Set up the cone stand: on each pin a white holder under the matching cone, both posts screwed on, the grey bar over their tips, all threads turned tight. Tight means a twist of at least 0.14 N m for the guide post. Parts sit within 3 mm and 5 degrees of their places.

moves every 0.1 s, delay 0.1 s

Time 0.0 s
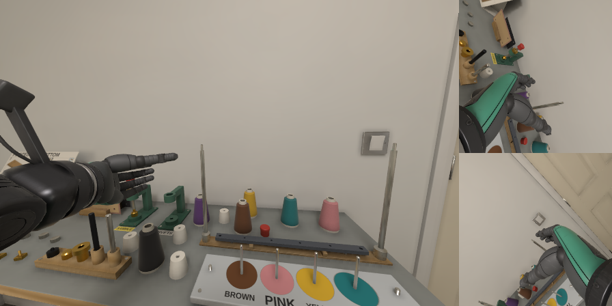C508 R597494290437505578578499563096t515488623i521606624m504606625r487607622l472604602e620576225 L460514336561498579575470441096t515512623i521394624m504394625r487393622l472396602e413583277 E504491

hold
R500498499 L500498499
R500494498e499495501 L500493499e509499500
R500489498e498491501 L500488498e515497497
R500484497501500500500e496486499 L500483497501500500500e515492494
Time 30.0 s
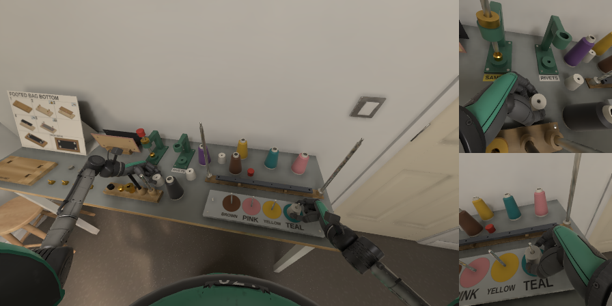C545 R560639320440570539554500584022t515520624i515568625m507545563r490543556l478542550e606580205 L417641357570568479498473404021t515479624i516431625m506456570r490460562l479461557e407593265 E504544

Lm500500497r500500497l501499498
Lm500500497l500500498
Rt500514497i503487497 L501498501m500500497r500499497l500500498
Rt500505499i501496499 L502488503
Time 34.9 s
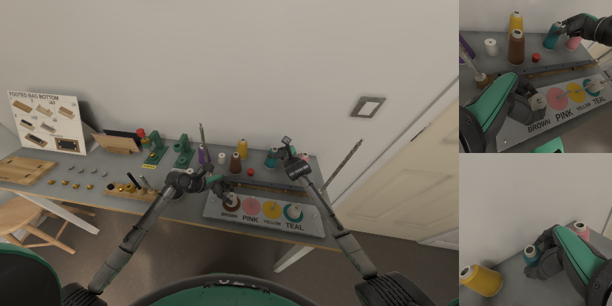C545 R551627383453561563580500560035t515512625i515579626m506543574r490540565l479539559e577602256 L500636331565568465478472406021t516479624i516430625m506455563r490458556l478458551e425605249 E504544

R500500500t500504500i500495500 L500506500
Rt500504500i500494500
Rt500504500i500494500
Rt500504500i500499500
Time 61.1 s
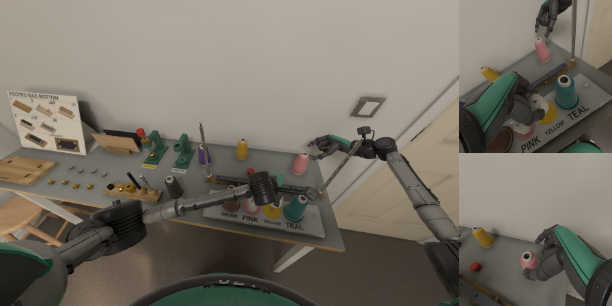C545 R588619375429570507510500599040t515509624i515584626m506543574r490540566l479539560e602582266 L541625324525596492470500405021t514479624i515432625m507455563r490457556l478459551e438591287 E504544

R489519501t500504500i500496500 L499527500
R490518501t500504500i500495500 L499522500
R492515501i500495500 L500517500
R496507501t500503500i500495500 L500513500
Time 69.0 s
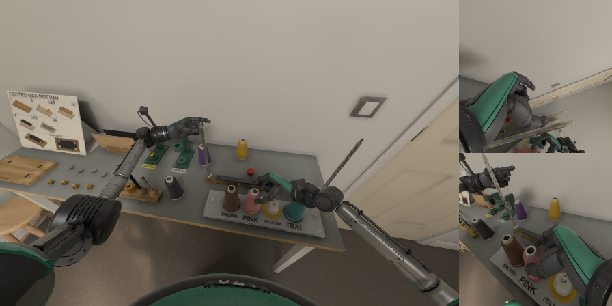C545 R523620326429569491488500599029t515516624i515575625m506545563r490543556l478542551e606588235 L472585378592482464462488408045t514494624i515412625m507456574r490460566l479461560e423586289 E504544

R513471517500504500500t500490500i500511500m500499505r500500503
R511473528500509501500t500491500i500511500m500500506r500498506l501498505
R506481541500513501500m500500506r500499503l500499504
R502490549500515501500m500500505r500497504l501499506
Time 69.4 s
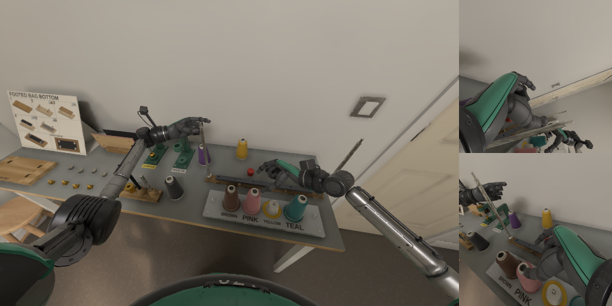C545 R527610338428569500499500600044t515506624i515587625m506545569r490541561l478540555e605589241 L472585378592482464462488408045t514494624i515412625m507456574r490460566l479461560e423586289 E504544

R498498550501516501500m500499505r500498504
R497503548501517501500l501499503
R496506548500518501500
R495509548500519501500r500501501l500500501
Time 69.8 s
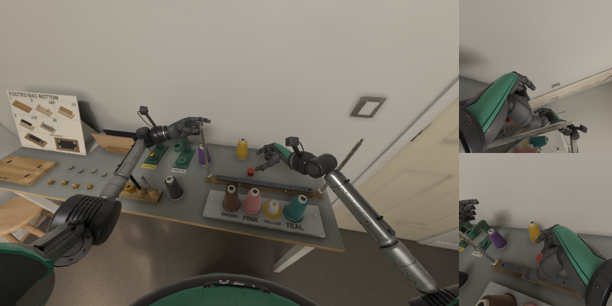C545 R526610360428568517523500597045t515506624i515588625m506544574r490539565l479539559e591596252 L472585378592482464462488408045t514494624i515412625m507456574r490460566l479461560e423586289 E504544

R494511550501519501500r500501501
R494512550501519501500
R494511546501519500500e458503526
R494510541500519500500e468497526
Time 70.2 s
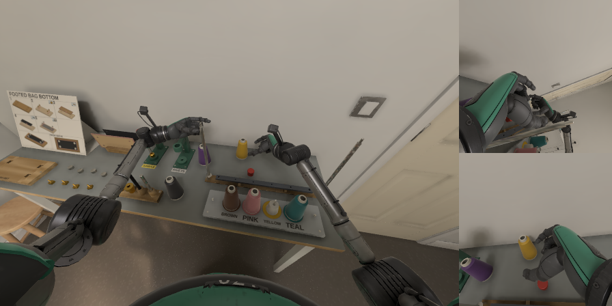C545 R525614379433566534545500589045t515506624i515588625m506544574r490540566l479539560e578599261 L472585378592482464462488408045t514494624i515412625m507456574r490460566l479461560e423586289 E504544

R494509535501514500500e482490527
R495507529501508500500e494487525
R498504517e499490516
R500502505500502500500e500497505
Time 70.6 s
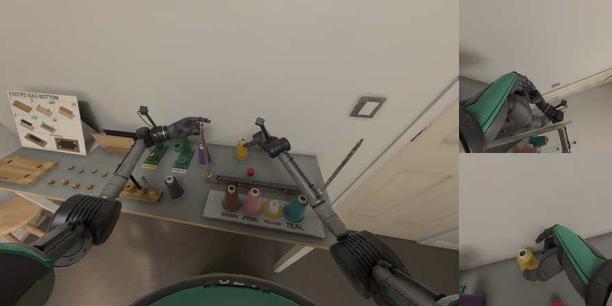C545 R523617393439566545559500580045t515506624i515588625m506544574r490540566l479539560e569596272 L472585378592482464462488408045t514494624i515412625m507456574r490460566l479461560e423585289 E504544

R501500500
hold
hold
hold
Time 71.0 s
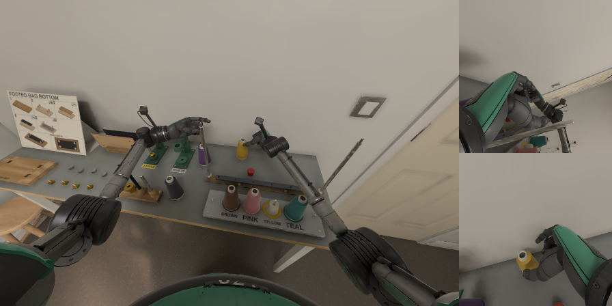C545 R523618394440566545560500580045t515506624i515588625m506544574r490540566l479539560e569595274 L472585378592482464462488408045t514494624i515412625m507456574r490460566l479461560e423586289 E504544

R495506503t500502500i501496500e499497504
R490512506t500505500i501494500e498494509
R488515508i500494500e493494510
R488515509t500504500i500494500
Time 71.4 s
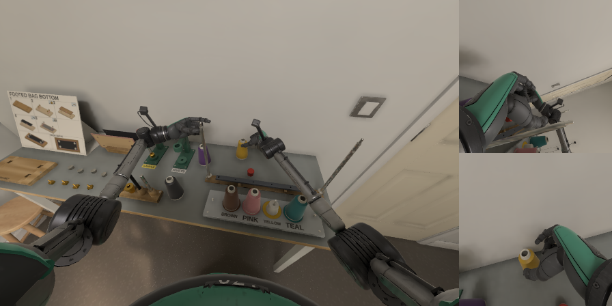C545 R519622396440566545560500580039t515509624i515582625m506544574r490540566l479539560e568593277 L472585378592482464462488408045t514494624i515412625m507456574r490460566l479461560e423586289 E504544

R489513508t500504500i500495500
R492510506t500504500i500495500
R496506503i500495500
Rt500504500i500496500
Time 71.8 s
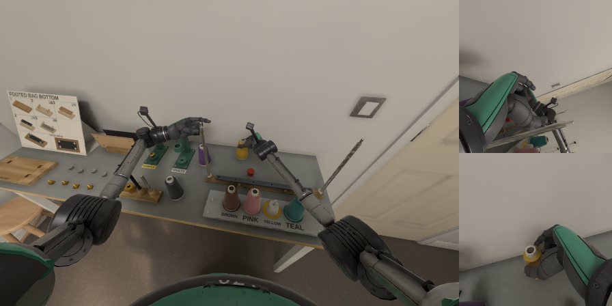C545 R516627399440566545560500580031t515514624i515576625m506544574r490540566l479539560e564592279 L472585378592482464462488408045t514494624i515412625m507456574r490460566l479461560e423586289 E504544

Rt500504500i500501500
Rt500504500
Rt500504500
Rt500504500
Rt500505500
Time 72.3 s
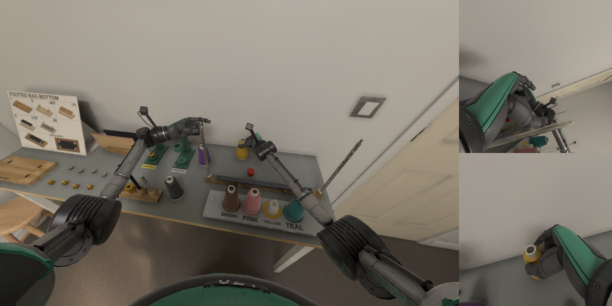C545 R516627399440566545560500580028t515518624i515577625m506544574r490540566l479539560e563592279 L472585378592482464462488408045t514494624i515412625m507456574r490460566l479461560e423586289 E504544

Rt500503500i500496500
Rt501509498i501489499m500500498r500500498l500500498
Rt501515497i502483497m500500497r500500497
Rt501516496i502483497m500500497l501500497
Rt501518496i502482496m500500497r500500497
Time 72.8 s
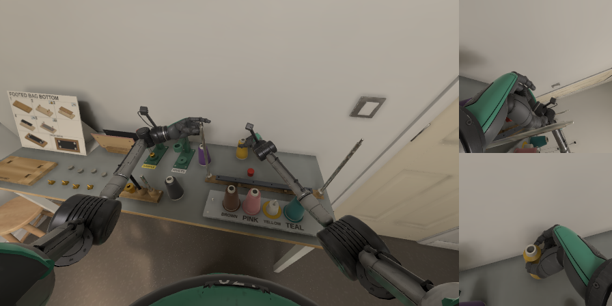C545 R516627399440566545560500580024t515521624i516575625m506544572r491540563l479539558e563592279 L472585378592482464462488408045t514494624i515412625m507456574r490460566l479461560e423586289 E504544

Ri501483497m500500497r500500497l501501498
Rm500500497l500500498
R500498499500499500500m500500497r500500497l500500498
R502488497500497500500
R505476493500494500500m500500497r499501497l500501498
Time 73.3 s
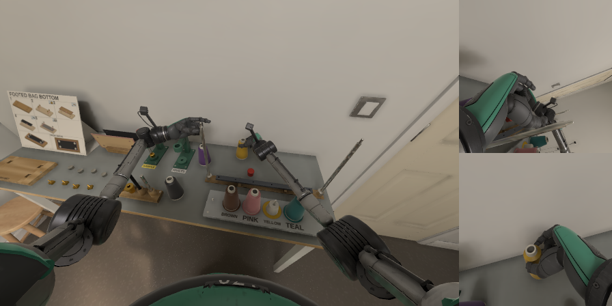C545 R516626398439566545559500580024t515521624i515575625m506544567r491540559l479540554e565592279 L472585378592482464462488408045t514494624i515412625m507456574r490460566l479461560e423586289 E504544

R509470485500490500500
R511470476500486500500m500500497l500501498
R512472469500483500500e548492488
R512473464500481500500m500501498r500501499e551487486
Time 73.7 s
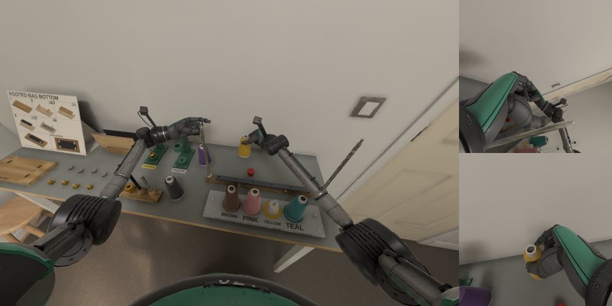C545 R519616392435566537549500587024t515521624i515575625m506544564r490541557l478541552e575591276 L472585378592482464462488408045t514494624i515412625m507456574r490460566l479461560e423585289 E504544

R514474460500481500500l500501499e550484482
R515474457500482501500e547481479
R515477454500482501500r500502499e545479477
R516479453500482500500e542477475
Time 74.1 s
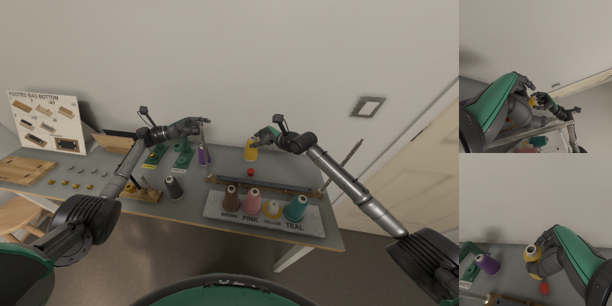C545 R525604373427566517522500598024t515521624i515575625m506545563r490542556l478542551e600583266 L472585378592482464462488408045t514494624i515412625m507456574r490460566l479461560e423586289 E504544

R516482453500482500500e538475474
R516484452500482501500
R516487451500481501500
R517489451500481500500
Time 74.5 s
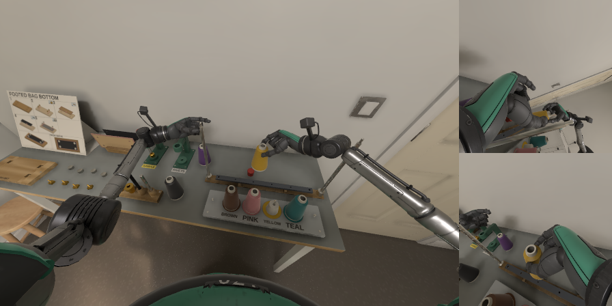C545 R531598354425566500500500600024t515521624i515575625m506545563r490543556l478542551e612575258 L472585378592482464462488408045t514494624i515412625m507456574r490460566l479461560e423586289 E504544

R517491451500482500500
R516493452499482500500
R514500459499484501500
R511507467500487501500
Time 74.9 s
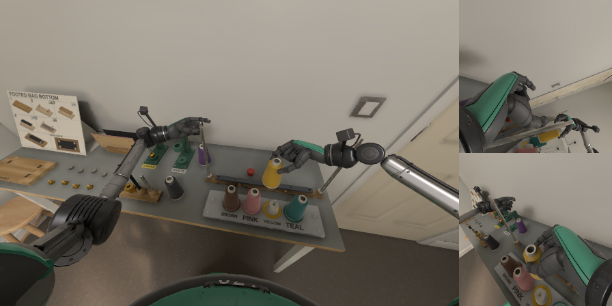C545 R539594331428566479472500596024t515521624i515575625m506545563r490543556l478542551e623562243 L472585378592482464462488408045t514494624i515412625m507456574r490460566l479461560e423586289 E504544

R508517479500492500500
R504522490
R502516496
R501506499
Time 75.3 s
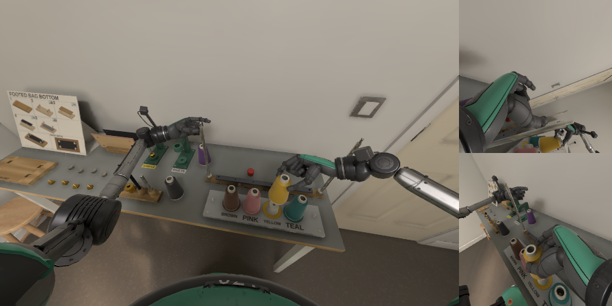C545 R542601323430566472463500593024t515521624i515575625m506545563r490543556l478542551e624562239 L472585378592482464462488408045t514494624i515412625m507456574r490460566l479461560e423586289 E504544

hold
hold
hold
R499512500
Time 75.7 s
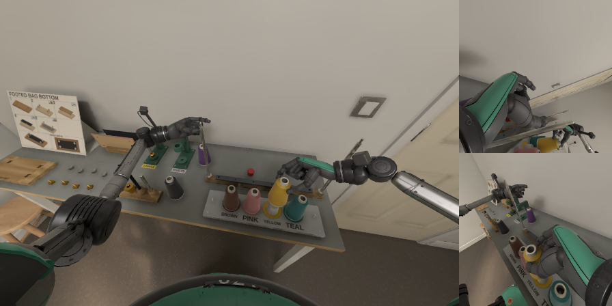C545 R542602322430566472463500593024t515521624i515575625m506545563r490543556l478542551e624562239 L472585378592482464462488408045t514494624i515412625m507456574r490460566l479461560e423586289 E504544

R498524500
R498531499
R500532500
R500528500
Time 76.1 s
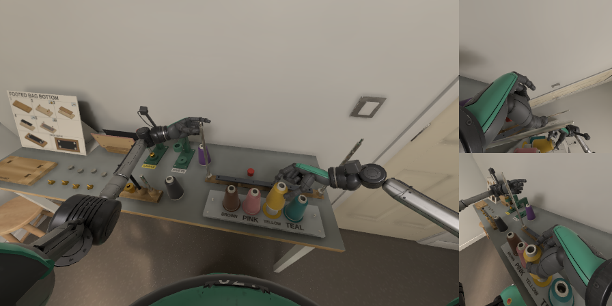C545 R541610322430566472463500593024t515521624i515575625m506545563r490543556l478542551e622567239 L472585378592482464462488408045t514494624i515412625m507456574r490460566l479461560e423586289 E504544

R500522500500500500500
R500517499
R500514499
hold
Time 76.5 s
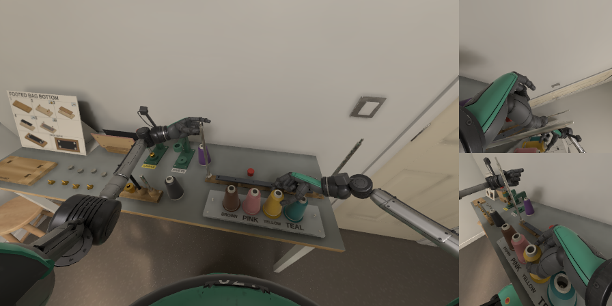C545 R541621322430566472462500593024t515521624i515575625m506545563r490543556l478542551e619572239 L472585378592482464462488408045t514494624i515412625m507456574r490460566l479461560e423586289 E504544

R500502500
hold
hold
R500499500t500513498i502487498
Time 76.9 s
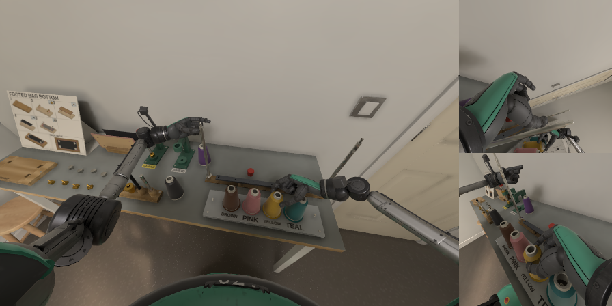C545 R541623322430566472463500593024t515521624i515575625m506545563r490543556l478542551e618573239 L472585378592482464462488408045t514494624i515412625m507456574r490460566l479461560e423586289 E504544

R501498500t500504499i501495499
Rt500499500i500501500
R501496501t500499500
R505486502t501499500i500502500
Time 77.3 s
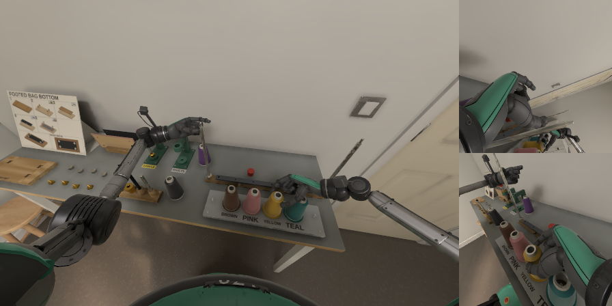C545 R542622322430566472463500593027t514519624i515576625m506545563r490543556l478542551e618573239 L472585378592482464462488408045t514494624i515412625m507456574r490460566l479461560e423586289 E504544

R511475502t501498500i500502500
R521471500499501502500t500494500i500505500m500499502r500499502l500499501
R530474497499503505500t500488500i500510500m500499506r500498504l501498503e513474488
R539483493498506510500t500489500m500500507r500497505l501497504
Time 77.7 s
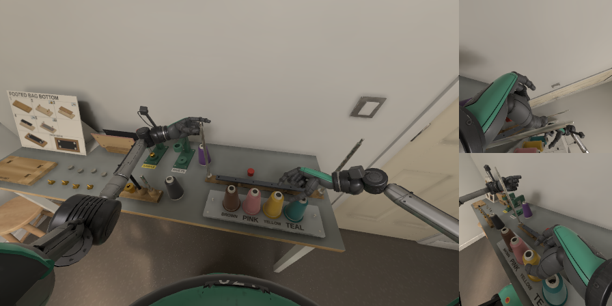C545 R550611323428564473465499594035t515513624i515582625m506544565r490542558l478541552e623565236 L472585378592482464462488408045t514494624i515412625m507456574r490460566l479461560e423586289 E504544

R545492489498509514500m500500506r500499506l501499505
R550498487497510515500m500500506e498501469
R553500486497510515500r500500504l500500502e490517468
R553500486497510516500l500500502e483528471
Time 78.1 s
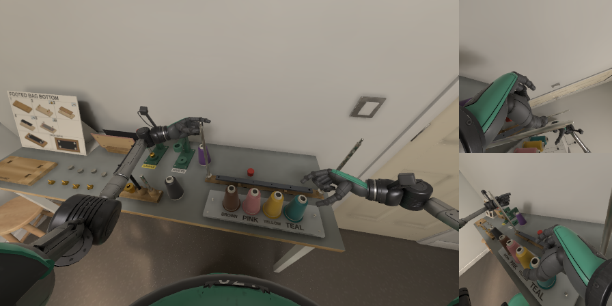C545 R567608319415549481477498597045t515506624i515587625m506544572r490541563l479539557e624561228 L472585378592482464462488408045t514494624i515412625m507456574r490460566l479461560e423585289 E504544

R551500488497510516500r500500502e480530478
R546499493496510517500r500500501l500500502e481528488
R541499499496511517500e483526496
R537498505497511516500e485524504
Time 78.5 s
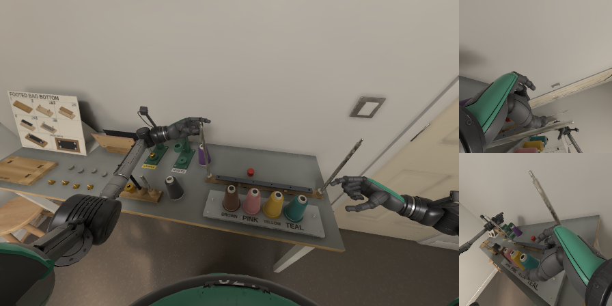C545 R587607316404527493493498600045t515506624i515587625m506544574r490540566l478539559e617573218 L472585378592482464462488408045t514494624i515412625m507456574r490460566l479461560e423585289 E504544

R534496510497510516500e486523511
R532494520497510516500e489520520
R529493529497510516500e490519527
R524490537497511516500e489517532
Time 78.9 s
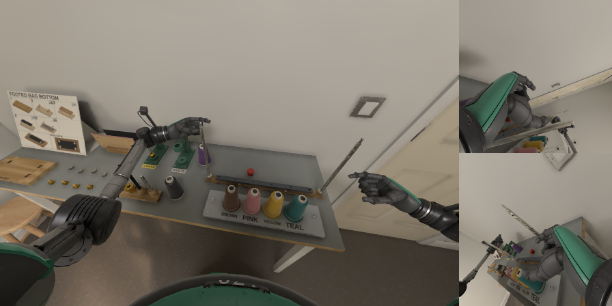C545 R603603325401502510510504599045t515506624i515587625m506544574r490540566l478539560e610584226 L472585378592482464462488408045t514494624i515412625m507456574r490460566l479461560e423586289 E504544

R519489541497510515500
R512490539497509513500
R507492533497508510500
R503495519498505506500
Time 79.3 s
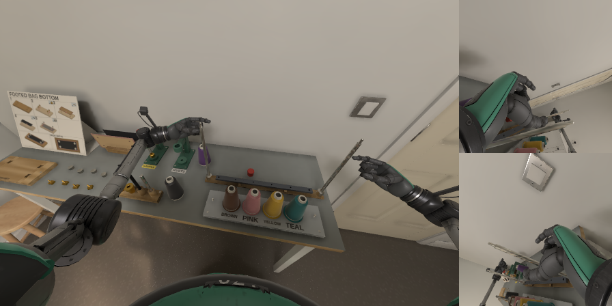C545 R609599340404485522520510597045t515506624i515587625m506544574r490540566l478539560e607587236 L472585378592482464462488408045t514494624i515412625m507456574r490460566l479461560e423585289 E504544

hold
R500500500
hold
hold
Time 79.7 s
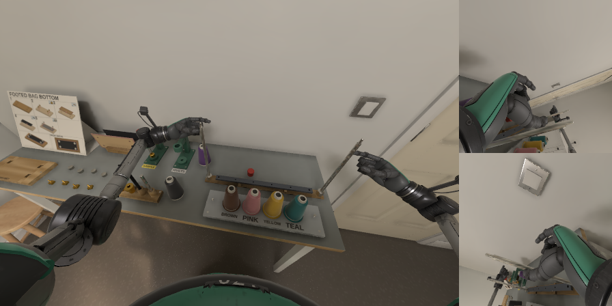C545 R610598344405482525523512597045t515506624i515587625m506544574r490540566l478539560e606588239 L472585378592482464462488408045t514494624i515412625m507456574r490460566l479461560e423586289 E504544

hold
Lt505497501i501496500m500500502
Lt527483500i502481496m499501515r500501505l500500501
Lt550459489i506467490m497472545r499493531l500500514
Lt551438471i508455476m497419543r494453553l492479540
Lt523427456i509464476m499399513r494408533l482438537
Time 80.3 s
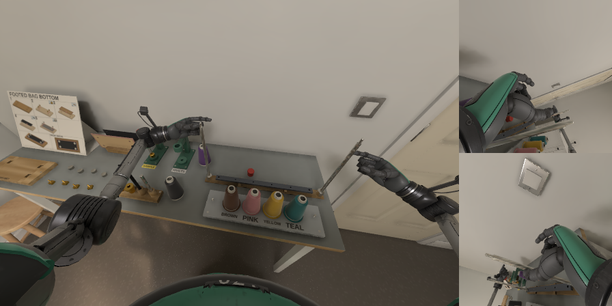C545 R610598344405482525523512597045t515506624i515587625m506544574r490540566l478539560e606588239 L472585378592482464462488408038t555468620i519386619m504445609r489459588l479462569e423586289 E504544

Lt489439460m501425486r494409501l481424512
Lt485467477i504492492m501468482l486442488
Lt492490492i501501500m500493494r500484489l495476487
Lt500500499i499517512m500508505r500501500l498494495
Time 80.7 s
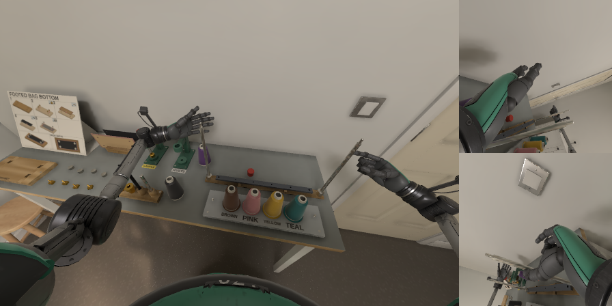C545 R610598344405482525523512597045t515506624i515587625m506544574r490540566l478539560e606588239 L472585378592482464462488408030t561399576i527357598m504352608r483362605l459384592e423585289 E504544

Lt502503502i497542515m500532513r502520509l502507504
Lt502504504i497550506m501551507r503542509l506527510
Lt502504504i498540495m501548497r503550499l509541504
Li499519494m500528493r502537492l507538495
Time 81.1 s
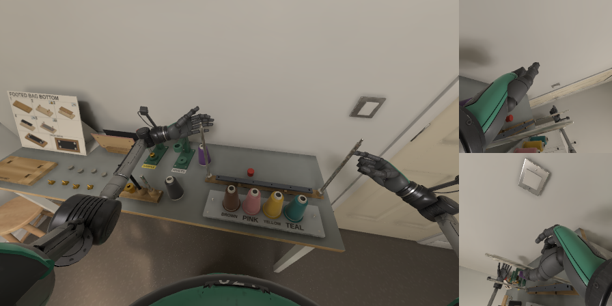C545 R610598344405482525523512597045t515506624i515587625m506544574r490540566l478539560e606588239 L472585378592482464462488408000t563402578i523406611m505396619r486395614l462401599e423586289 E504544

Li500508497l504521492
Li500503498m500505497
Lm500503498l501502499
Rt504502501i500504500m500500502 Li500501499
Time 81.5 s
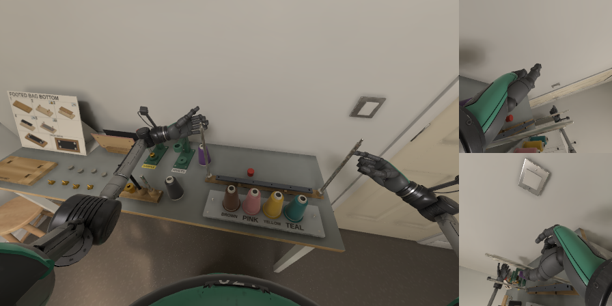C545 R610598344405482525523512597045t515506624i515587625m506544574r490540566l478539560e606588239 L472585378592482464462488408000t564404580i523419605m505415612r487421606l468430591e423586289 E504544

Rt527517500i502515498m499499515r500499507l501500501
Rt550541489i506535488m497528545r498507532l500500516
Rt550563470i508543479m497581543r494547553l492522540
Rt522573455i509537476m499601513r490592532l482564536
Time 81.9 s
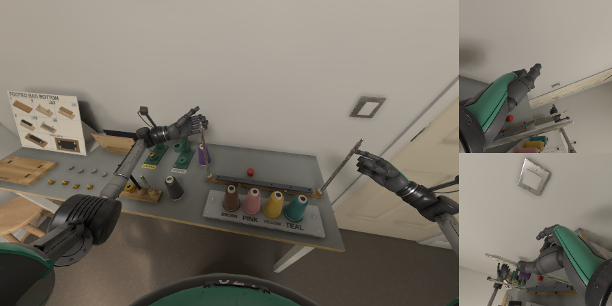C545 R610598344405482525523512597038t556532621i519613619m504555610r490541589l479538570e606588239 L472585378592482464462488408000t564404580i523420605m505416611r487421606l468431591e423586289 E504544

R500500500t492560459i506519485m501575485r494589501l478580507
Rt483534477i504508492r500553482l487559485
Rt493510492i501500500m500508494l497522486
Rt496501501i499484510m500492505r501500500l501504495
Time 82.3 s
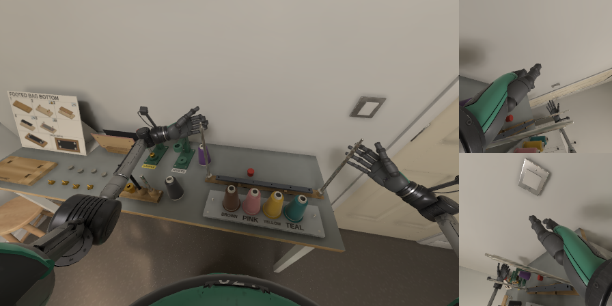C545 R610598344405482525523512597029t561601575i526641599m504647607r482637605l458619589e606588239 L472585378592482464462488408000t564404580i523420605m505416611r487421606l468431591e423586289 E504544

Rt501497503i497459514m500468513r502480509l502493505
Rt502496504i497451505m501448508r503457510l505473511
Rt504496503i498460495m501452497r503450499l507460506
Rt503497502i500481494m500472493r502463492l507461497
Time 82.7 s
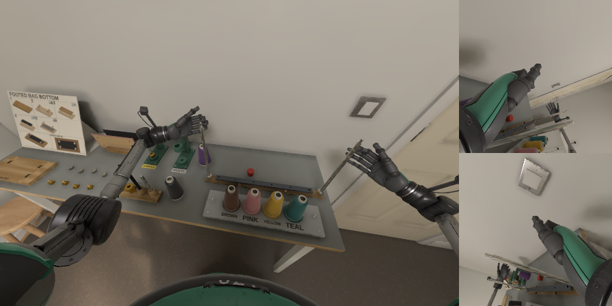C545 R610598344405482525523512597000t562598579i523594611m505604619r485605615l463601598e606588239 L472585378592482464462488408000t564404580i523420605m505416611r487421606l468431591e423586289 E504544

Rt502499500i500493497l504478494
Rt501499500i500497498m500495497
Rm500497498l501496498
R494499501 L503499495
